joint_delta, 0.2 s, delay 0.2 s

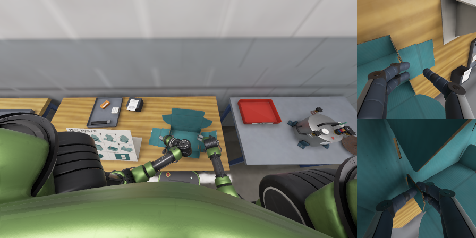R joints -13 -18 96 -20 -60 -52, 429 -128 56, 49 44 -76, 0 87 50, 0, tips 0 -7 144, 12 7 146, -12 11 146. L joints -51 -13 100 -62 -113 -71, 338 137 141, 22 38 -90, 32 84 44, 26, tips 0 22 146, 12 -22 147, -12 -21 147. Torso joints 797. Base. Camera 95 8 983, 46 6 -89, 12 -99 0

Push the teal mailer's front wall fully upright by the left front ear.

R501501496502500498500t500505498i500493497m500487495 L493497478491499512492t500495499i500504499m500504499 B500500500
